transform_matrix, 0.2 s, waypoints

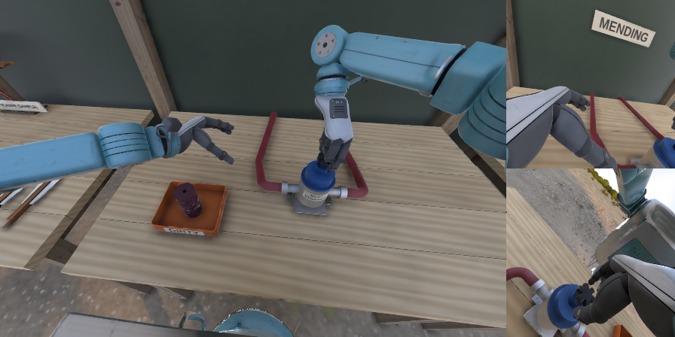R 485 -132 199, -1 0 -100, -99 -13 1, 33, tips 15 14 125, 15 80 126, 6 43 74. L 505 109 202, 17 -80 -57, -98 -20 -1, 96, tips 15 12 123, 21 -106 124, 4 -106 126. Base. Camera 152 9 522, 65 7 -76, 11 -99 0
right matrix: 0.131 -0.991 -0.009 0.485 -0.991 -0.131 0.003 -0.132 -0.005 0.008 -1.000 0.199; gripper: 0.033; thumb: 0.015 0.014 0.125; index: 0.015 0.080 0.126; middle: 0.006 0.043 0.074
left matrix: 0.110 -0.979 0.169 0.505 -0.563 -0.202 -0.802 0.109 0.819 -0.007 -0.573 0.202; gripper: 0.096; thumb: 0.015 0.012 0.123; index: 0.021 -0.106 0.124; middle: 0.004 -0.106 0.126
base: 0.000 0.000 0.000

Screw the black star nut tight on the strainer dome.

right matrix: 0.104 -0.995 -0.007 0.485 -0.995 -0.104 0.003 -0.131 -0.004 0.007 -1.000 0.198; gripper: 0.022; thumb: 0.015 0.021 0.125; index: 0.015 0.074 0.126
left matrix: 0.109 -0.980 0.165 0.505 -0.561 -0.198 -0.804 0.108 0.820 -0.005 -0.572 0.203; thumb: 0.015 0.013 0.124; index: 0.021 -0.106 0.125; middle: 0.004 -0.105 0.126
